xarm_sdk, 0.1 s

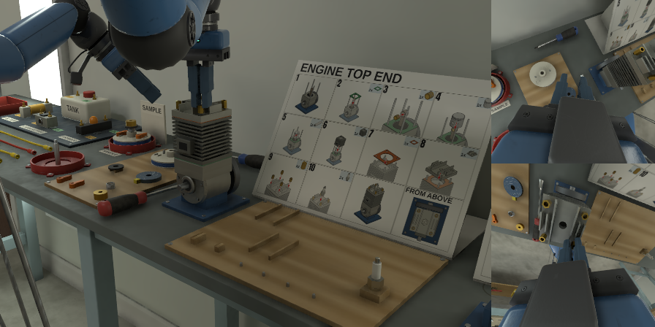R 518 88 213, 0 0 -100, 44 -90 0, 9. L 579 295 189, 54 -40 -74, -60 -80 0, 24. Base. Camera -175 -603 415, 72 61 -31, 65 -76 0
right.set_servo_cartesian([517.9, 88.0, 212.6, -179.9, -0.2, 26.0])
right.set_gripper_position(81)
left.set_servo_cartesian([578.7, 295.0, 189.1, -179.8, -41.9, -36.8])
left.set_gripper_position(214)
base.move(0.0, 0.0, 0.0)

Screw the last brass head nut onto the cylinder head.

right.set_servo_cartesian([517.2, 86.1, 213.2, -179.9, -0.2, -1.0])
right.set_gripper_position(0)
left.set_servo_cartesian([578.2, 295.2, 189.4, -179.8, -42.0, -36.8])
base.move(-0.1, -0.1, 0.0)
